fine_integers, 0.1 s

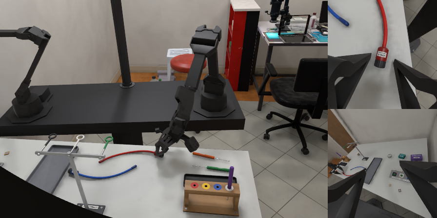R 249 -551 370, 81 40 -42, 40 -91 -10, 66. L 375 214 25, -4 -43 -90, -88 44 -17, 44. Camera 1178 268 748, -84 -3 -54, -1 100 -5
24946,-55118,36985,-23809,-4233,-14870,6600,37516,21422,2523,14431,-24340,5187,4400

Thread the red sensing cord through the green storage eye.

24934,-55110,37012,-23810,-4235,-14870,6600,37558,21055,1701,14384,-24392,5164,4434
